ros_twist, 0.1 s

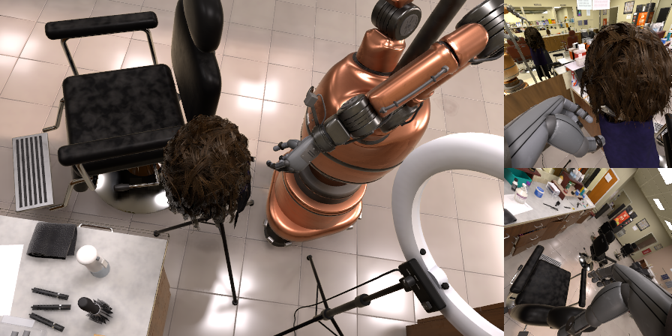R 509 39 1422, 0 0 -100, 100 0 0, 81, tips 13 -10 103, 18 89 104, 3 90 105, -11 90 102. L 302 426 1267, 62 -24 -75, -18 -97 15, 15, tips 12 -20 104, 13 -59 105, 5 -37 62, -8 -34 56. Camera 355 889 2078, -1 -46 -89, -97 -22 13

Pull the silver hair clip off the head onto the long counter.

right_twist: {linear: {x: 0.000, y: 0.000, z: 0.000}, angular: {x: 0.00, y: 0.00, z: 0.00}}
right_gripper: {position: 0.081}
right_thumb: {thumb_x: 0.000, thumb_y: 0.000, thumb_z: 0.000}
right_index: {index_x: 0.000, index_y: 0.000, index_z: 0.000}
right_middle: {middle_x: 0.000, middle_y: 0.000, middle_z: 0.000}
right_ring: {ring_x: 0.000, ring_y: 0.000, ring_z: 0.000}
left_twist: {linear: {x: 0.022, y: 0.022, z: 0.009}, angular: {x: -0.67, y: -0.36, z: 0.87}}
left_gripper: {position: 0.015}
left_thumb: {thumb_x: 0.000, thumb_y: 0.000, thumb_z: 0.000}
left_index: {index_x: 0.000, index_y: 0.000, index_z: 0.000}
left_middle: {middle_x: 0.000, middle_y: 0.000, middle_z: 0.000}
left_ring: {ring_x: 0.000, ring_y: 0.000, ring_z: 0.000}
